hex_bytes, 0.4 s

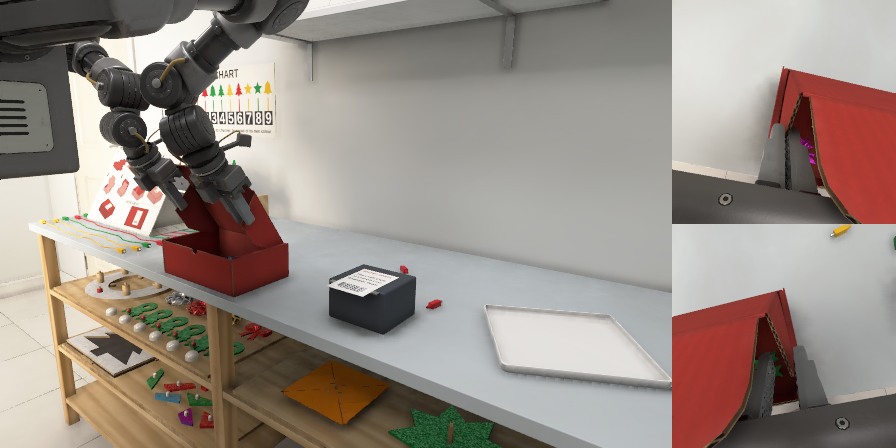R -188 190 885, 34 83 44, 79 0 -61, 20. L -364 189 1024, 35 83 45, 79 0 -62, 2. Base. Camera 1149, 0 22 97, 100 -1 0

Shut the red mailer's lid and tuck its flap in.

78485577D84F7E0835D1B800800800800800800FFF800800800
